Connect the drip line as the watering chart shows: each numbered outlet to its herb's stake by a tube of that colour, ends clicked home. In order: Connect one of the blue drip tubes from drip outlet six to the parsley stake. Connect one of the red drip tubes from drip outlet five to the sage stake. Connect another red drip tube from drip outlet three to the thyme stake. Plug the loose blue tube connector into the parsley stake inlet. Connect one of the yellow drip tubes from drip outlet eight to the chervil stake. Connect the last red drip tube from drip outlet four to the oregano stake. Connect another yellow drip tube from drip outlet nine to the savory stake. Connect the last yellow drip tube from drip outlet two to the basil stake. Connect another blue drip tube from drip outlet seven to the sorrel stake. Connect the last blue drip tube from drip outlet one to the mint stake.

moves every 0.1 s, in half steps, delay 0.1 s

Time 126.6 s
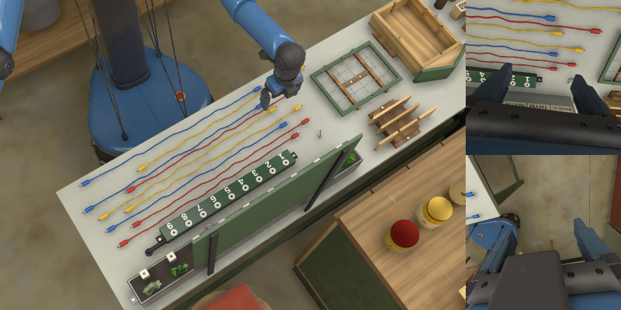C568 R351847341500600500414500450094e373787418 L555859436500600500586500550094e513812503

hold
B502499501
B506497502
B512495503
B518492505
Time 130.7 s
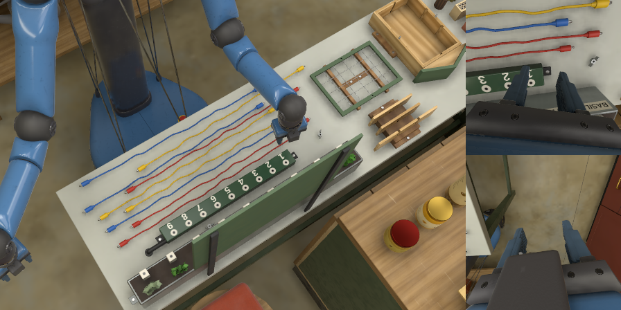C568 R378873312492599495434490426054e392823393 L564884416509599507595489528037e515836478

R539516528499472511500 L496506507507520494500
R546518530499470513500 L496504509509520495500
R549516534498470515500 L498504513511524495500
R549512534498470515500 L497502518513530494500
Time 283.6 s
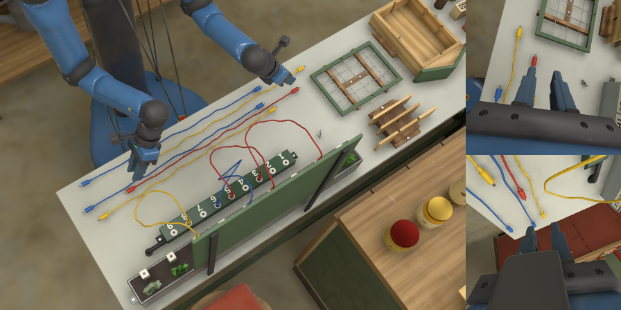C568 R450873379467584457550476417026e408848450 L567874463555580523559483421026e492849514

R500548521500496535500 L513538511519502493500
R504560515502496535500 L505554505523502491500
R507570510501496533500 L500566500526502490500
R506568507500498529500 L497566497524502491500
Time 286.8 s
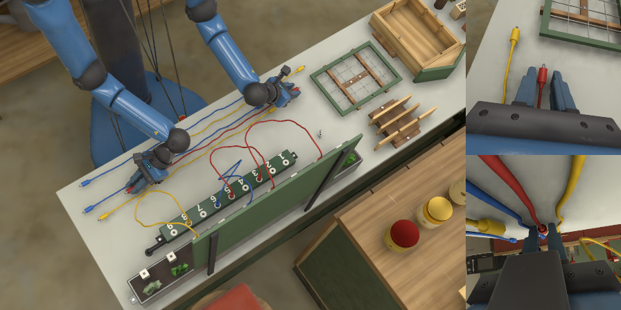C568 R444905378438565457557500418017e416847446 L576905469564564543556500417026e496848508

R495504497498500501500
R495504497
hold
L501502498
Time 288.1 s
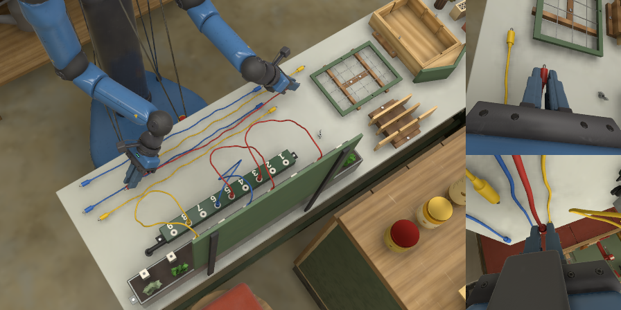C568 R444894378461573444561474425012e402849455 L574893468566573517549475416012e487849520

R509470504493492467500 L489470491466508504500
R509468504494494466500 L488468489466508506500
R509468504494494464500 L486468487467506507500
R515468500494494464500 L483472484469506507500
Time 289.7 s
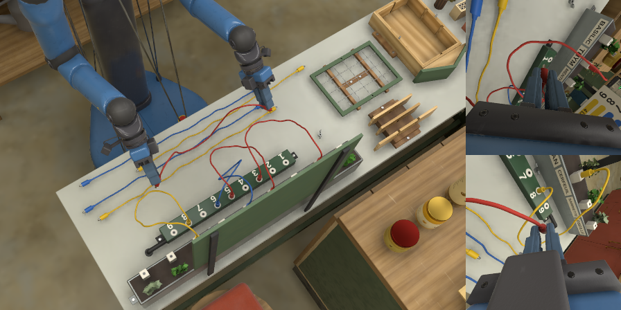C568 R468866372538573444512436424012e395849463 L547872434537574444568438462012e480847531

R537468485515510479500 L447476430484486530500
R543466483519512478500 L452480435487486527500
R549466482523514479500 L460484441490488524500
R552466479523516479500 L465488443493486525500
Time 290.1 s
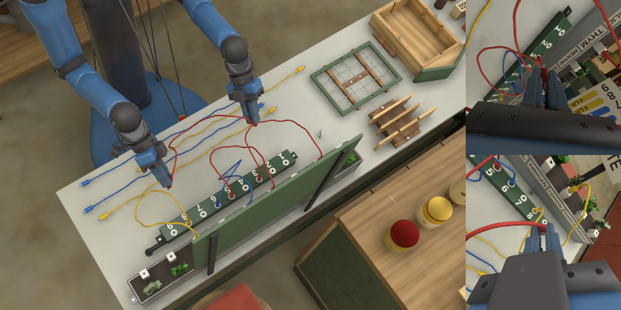C568 R477859368546573450495446416012e402849455 L536867419528574439583450477012e486848524

R554468476524518481500 L469494444495486524500
R554472472524520483500 L475500443494484523500
R558478469524520483500 L481508441493484525500
R560486464524520483500 L491516438493482525500
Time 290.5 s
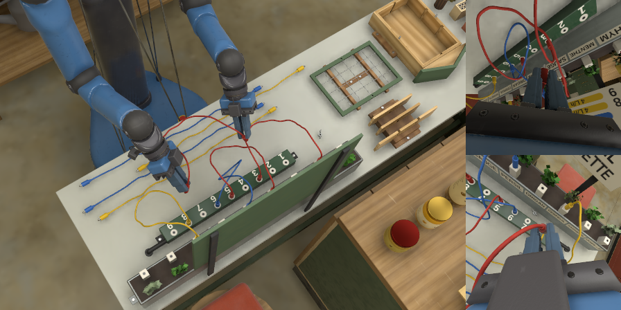C568 R489853362550575456475464410012e413847442 L529867406522576439593465490012e491849514

R562492461525520485500 L500524435495482526500
R564502455523520485500 L507536431495482526500
R565512452523520485500 L514546432495480526500
R556524457521516486500 L516552439495482524500
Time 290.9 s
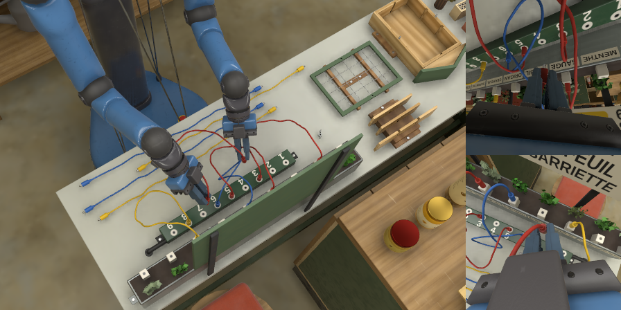C568 R504852353552577463458485410012e424842430 L530874391515577438599485505012e495848502

R546534466516514489500 L513554452495486520500
R529546477510510493500 L508552471495492512500
R514552490505506495500 L504548484498496507500
R505550496503502495500 L502544493499498504500
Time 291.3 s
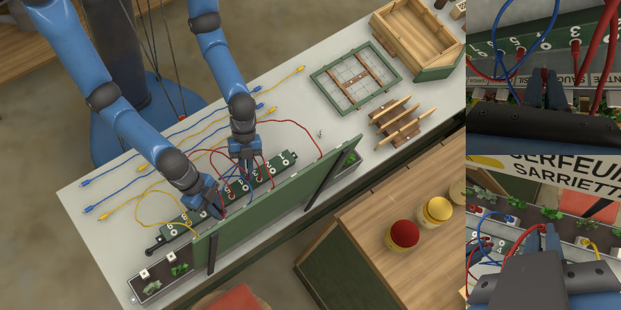C568 R513861346554577466449498414012e430838423 L532886381510577437599498514012e498846494

R504542499501502498500 L501534498499498502500
R501524498 L502520499
R500508500500500500500 L500506500
hold
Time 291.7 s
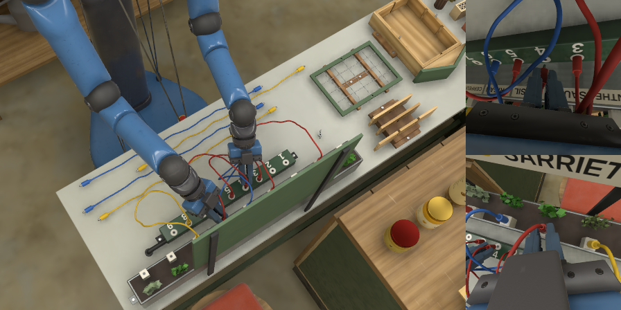C568 R514868345555576466448500415012e429838424 L533892381510577437599500515012e499845493

hold
hold
hold
hold
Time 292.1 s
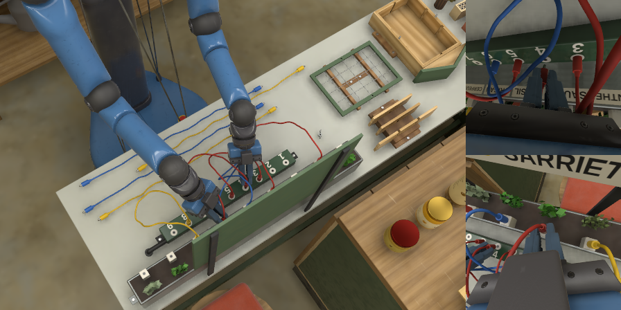C568 R514868345555576467448500415012e429838424 L533892381510577437599500515012e499845493

hold
hold
hold
hold
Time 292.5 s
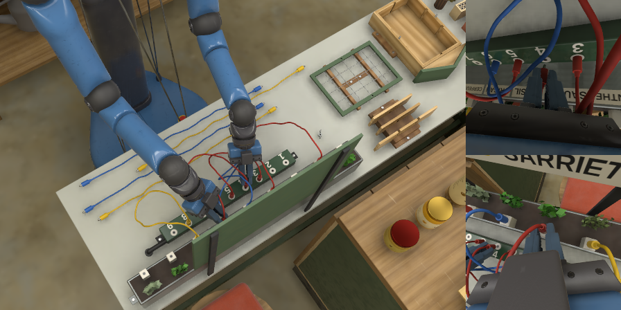C568 R514868345555576467448500414012e429838424 L533892381510577437599500515012e499845493

R498506501 L500506500
R498514501 L502512499
R498516501 L502514499
R498514501 L500514500
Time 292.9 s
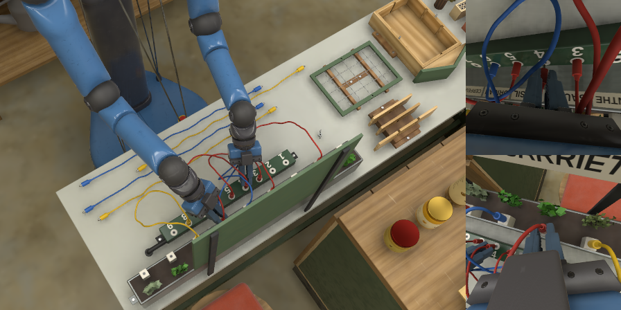C568 R514870345555576467448500414012e429838424 L533894380510577437599500515012e499845493

R500514500 L500514500
R500520500 L500518500
R500524500 L500524500
R500530500 L500530500
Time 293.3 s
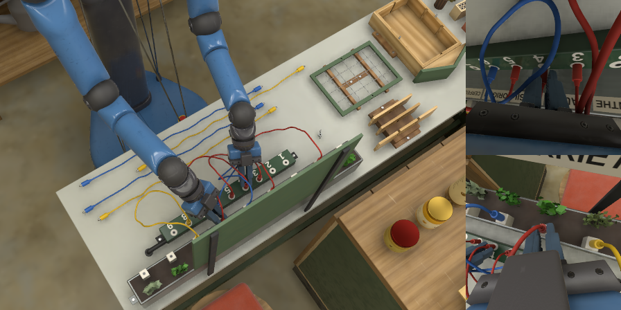C568 R513872345556575466448500415012e428838424 L533896380510576435599500515012e499845492

R500534500 L502532499
R500536500 L502534499
R500532500
hold
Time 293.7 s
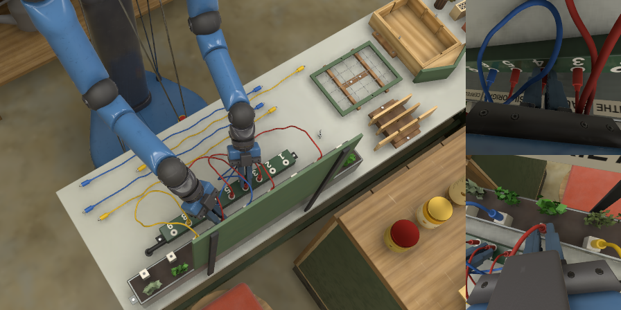C568 R513873345557574465448500415012e428839425 L533897380510575434599500515012e499845492

hold
hold
R500518500 L502518499
R498508501 L502506499
R498502501 L502500499
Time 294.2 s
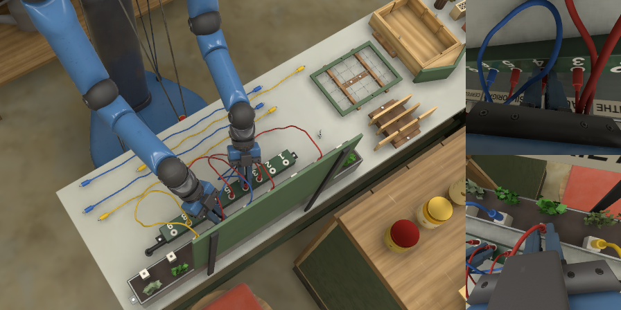C568 R513873345557575465448500415012e428839425 L533897380510575435599500515012e499845493

R498498501503500503514 L502496499502500499514
R498496501
hold
hold
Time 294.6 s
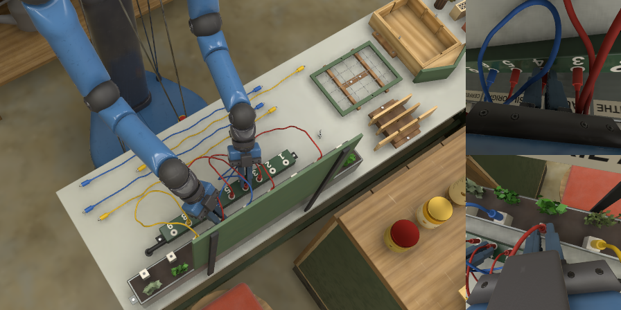C568 R514873345556576467448501414012e428839424 L533897380509576436599500515012e499846493

hold
L500498500
R497498503 L499496502
R484484511 L497482518502500499500
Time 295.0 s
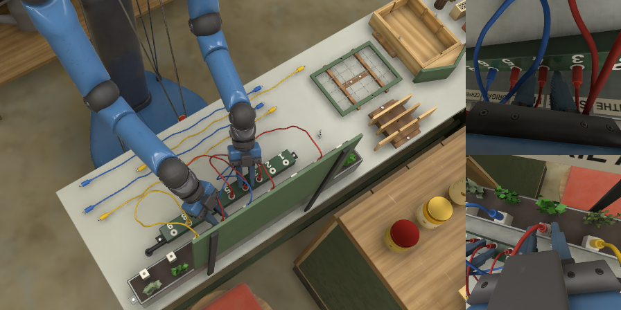C568 R513873345555576467448500415026e428839424 L533896380510576436599500515026e499845492

R468466520499498502500 L492466538
R451452533495496505500 L487446549503502497500
R444450543494494508500 L481432556505506495500
R456464535496494507500 L474422555504508493500
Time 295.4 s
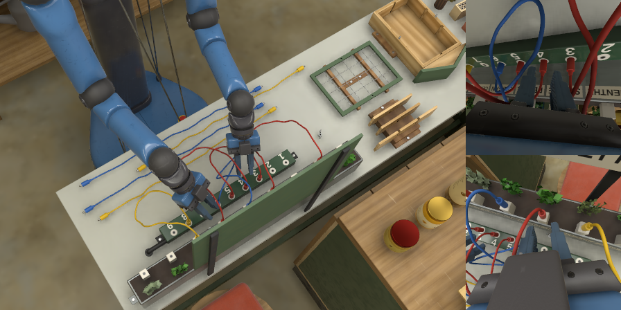C568 R505865351554577466450497414026e424841428 L531887389510577438599498514026e497847499

R470480525497494505500 L471418552505508490500
R466484526495492510500 L474420549509508489500
R452484535492488515500 L479428552511512488500
R442486537489482520500 L493446556515516485500
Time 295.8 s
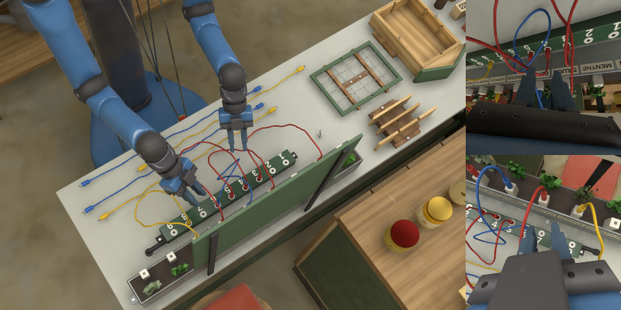C568 R496859358551579466455490411026e420844433 L525869401512580441599490507026e494848506

R437490535488480524500 L504466559518516482500
R441496527488480524500 L513480561519518480500
R447502519488480524500 L519490559521520479500
R450506514489482526500 L524498554524520481500
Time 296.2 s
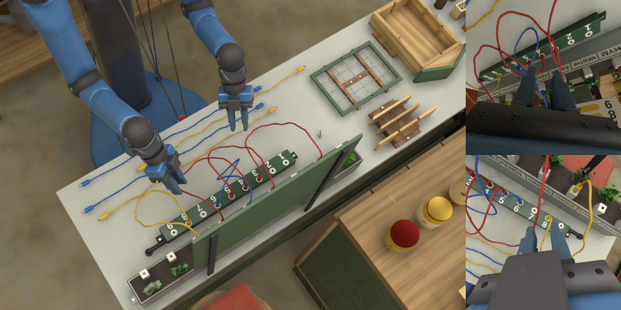C568 R483858365542584465472476407026e415846439 L526862414517585450597476492026e493849510

R451506512491482526500 L524502549526520480500
R454508507493484525500 L525504543526518480500
R455510503493486525500 L524506539526518482500
R459510501495486524500 L523508537526518482500
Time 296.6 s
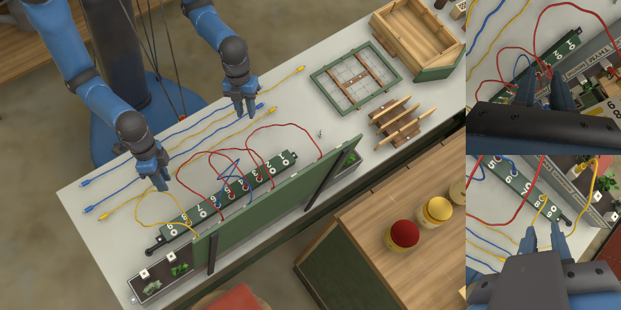C568 R472859367530588464490465407026e412847442 L532862424523590463590466472026e492849511

R460512499495486524500 L524512535526516482500
R460512497495486524500 L523512531527514484500
R459512495495488524500 L522512527527514486500
R457514494495486526500 L518512520523512487500
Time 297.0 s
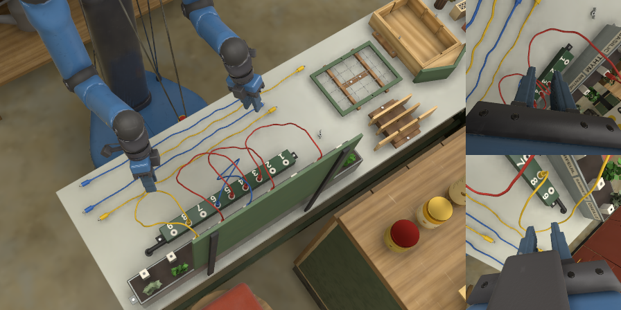C568 R463862367517591463507461408026e410847444 L537865432531593478581462454026e493849510

R452518493496486530500 L515508515518508489500
R450518492495486533500 L513506515516508491500
R450516492495486533500 L513508515517508493500
R450516493497488534500 L512508513515506494500
